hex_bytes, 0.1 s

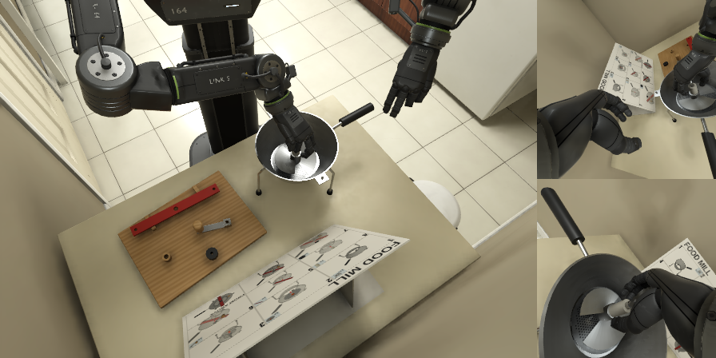R 58 715 472, -2 100 -4, 72 -1 -70, 37, tips 12 14 105, 20 63 106, 5 64 106, -8 35 51, -18 34 46. L 239 552 468, 0 100 0, 42 0 91, 36, tips 12 -15 105, 20 -64 105, 5 -64 106, -8 -34 56, -18 -33 50. Base. Camera 857, -1 88 47, 100 1 0

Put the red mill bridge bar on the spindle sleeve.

7FC8017F98008008008548008008008008008008008008008008008007FC80081A8008008008008008008C2800800800800800800800800800800800800800800800800800800
